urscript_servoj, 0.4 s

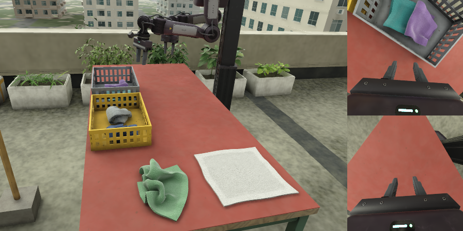R joints -24 17 -35 119 25 -88 124, 273 -104 939, 3 2 -100, -93 36 -2, 41. L joints -9 -3 13 110 -20 -95 50, 413 277 978, 10 3 -99, 69 -72 4, 45. Torso joints 940. Base. Camera 218 1687 1391, 0 -89 -47, -100 -3 5
servoj([-0.4120, 0.2985, -0.6094, 2.0749, 0.4380, -1.5329, 2.1692]) # right
rq_move(160) # right
servoj([-0.1589, -0.0601, 0.2311, 1.9184, -0.3538, -1.6522, 0.8756]) # left
rq_move(151) # left
set_torso([0.940])
set_base([0.000, 0.000, 0.0000])

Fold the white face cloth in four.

servoj([-0.1997, 0.2688, -0.8444, 1.9690, 0.5321, -1.6048, 2.4311]) # right
rq_move(153) # right
servoj([-0.1282, -0.0369, -0.0066, 1.8177, -0.2051, -1.6850, 1.1606]) # left
